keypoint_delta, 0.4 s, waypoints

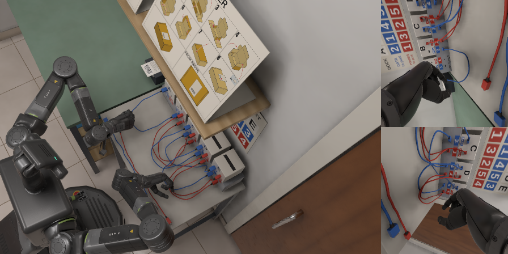R 29 1444 354, 64 56 -52, 63 -1 77, 10, tips 15 29 125, 15 65 125, 6 44 75, -10 40 66, -22 39 59. L -176 1445 707, -2 56 83, -100 0 -3, 9, tips 15 -30 124, 15 -64 126, 7 -44 75, -10 -41 66, -22 -40 59. Base. Camera 1544, 8 91 41, 100 -8 0

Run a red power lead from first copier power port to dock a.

R528529443458506478461506462t500500500i500500500m500500500r500500500l500500499 L493537480465510483455510494t500499500i500500500m500500500r500500500l500500500 B500500500
